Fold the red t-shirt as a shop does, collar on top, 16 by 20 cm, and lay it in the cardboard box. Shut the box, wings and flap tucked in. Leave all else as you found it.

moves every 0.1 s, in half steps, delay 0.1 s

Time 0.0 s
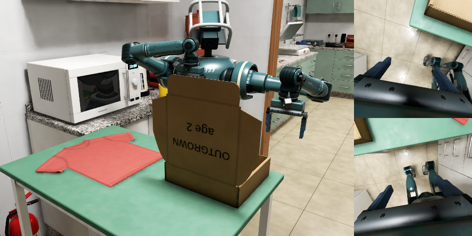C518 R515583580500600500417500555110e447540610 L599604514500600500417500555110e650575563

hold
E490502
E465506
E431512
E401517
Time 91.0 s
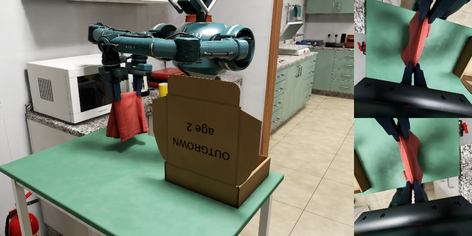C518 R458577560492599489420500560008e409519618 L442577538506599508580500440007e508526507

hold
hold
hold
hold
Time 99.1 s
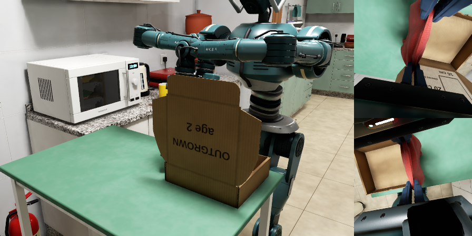C518 R520580518483596478420500560008e468519572 L503579496489598485580500440007e570521460

B500503500
hold
hold
hold
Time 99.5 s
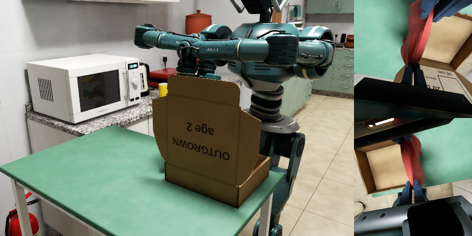C518 R520580517483596478420500560008e468519571 L504580495489598485580500440007e571521459

hold
hold
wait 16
R512506491502500501500 L512506491502500501500
R523510483502500504500 L523510483502500504500
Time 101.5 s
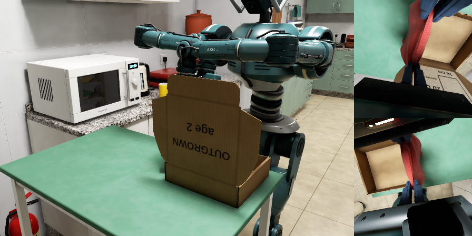C518 R520580517483596478420500560008e469519570 L504580495489598485580500440007e572522458

R529512479502500504500 L528514476502500504500
R529512479502500504500 L527514478503500502500
R526512480503500502500 L526514480503500502500
R526512480503500502500 L526514480502500504500
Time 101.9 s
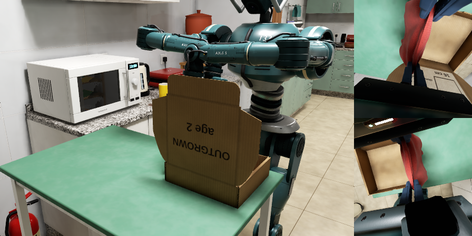C518 R527583512480596480420496560008e474520559 L511583490486598487580504440007e579524453

R526516480502500504500 L526516480502500504500
R525518481502498504500 L525518481503500502500
R525520484502500504500 L525520481503500502500
R525522484502500504500 L525522481502500504500
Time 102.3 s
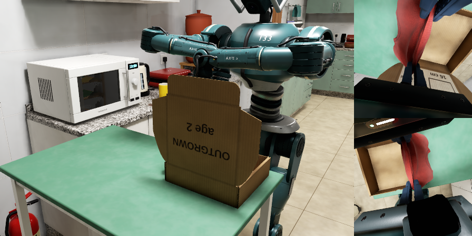C518 R532586508478596482420493559008e479522550 L515586486483598489580507440007e586526448

R525522481502500504500 L525522481502500504500
R525520481503500502500 L523522483504500505500
R522522484503500502500 L522522484
R518522486502500504500 L519522485503500502500
